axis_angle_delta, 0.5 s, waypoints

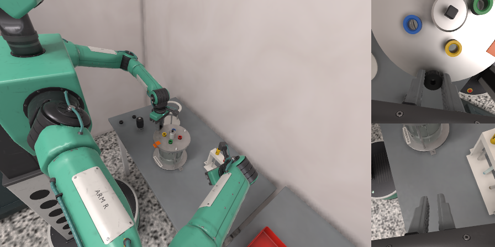R 488 -436 274, 4 50 -86, 100 -8 0, 13. L 469 -27 196, 0 0 -100, -92 -40 0, 26. Base. Camera 132 -666 895, 47 57 -67, 83 -54 12

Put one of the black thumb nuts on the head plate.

right position: 0.0 0.0 0.0
left position: 0.1 0.1 -0.3; rotation: 0.01 0.00 -1.00 61.2; gripper: 1.4
base: 0.0 0.0 0.0
